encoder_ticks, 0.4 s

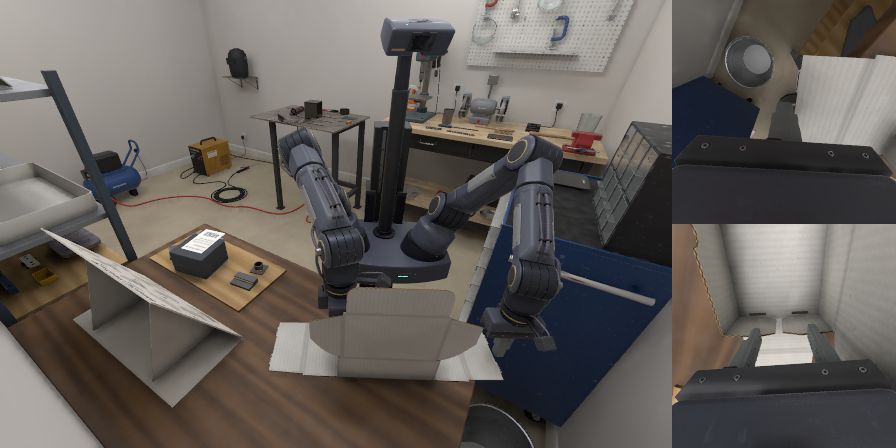R joints -9 38 8 76 -26 73 -71, 542 -138 82, 2 0 -100, 99 11 2, 61. L joints 2 34 3 88 -25 60 17, 514 240 13, 0 0 -100, 5 -100 0, 0. Torso joints 441. Base. Camera 986 -113 640, -84 -7 -53, -9 100 1
1949,2479,2144,2915,1752,2874,1235,61,2067,2439,2078,3052,1762,2733,2240,0,441,0,0,2048

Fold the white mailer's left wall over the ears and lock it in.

1955,2492,2142,2918,1753,2869,1233,62,2053,2447,2078,3051,1761,2732,2255,0,440,0,0,2048
